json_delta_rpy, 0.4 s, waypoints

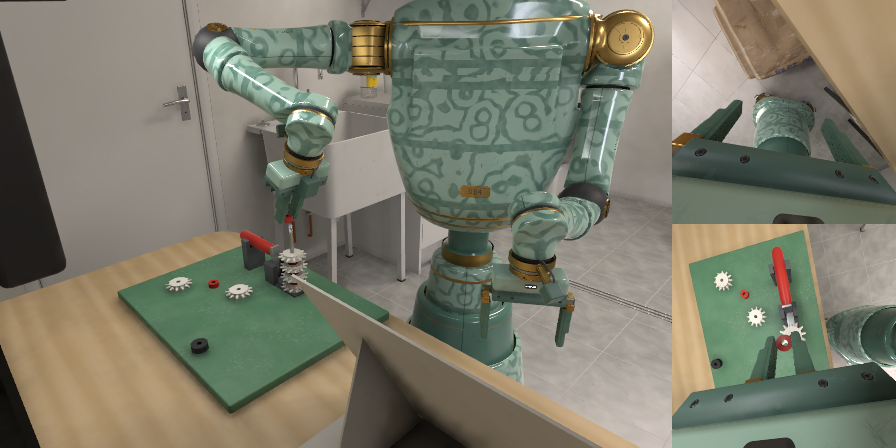R 324 -351 193, -23 -36 -91, -83 56 -1, 21. L 403 81 30, 0 0 -100, 0 -100 0, 110. Camera 1134 -51 538, -89 -22 -40, -23 97 -4

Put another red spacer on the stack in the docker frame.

{"right": {"position": {"x": -10.3, "y": 2.8, "z": -2.9}, "rotation": {"roll": 0.1, "pitch": 0.4, "yaw": -0.3}, "grip": 0.15}, "left": {"position": {"x": 0.6, "y": 0.1, "z": 0.3}}}
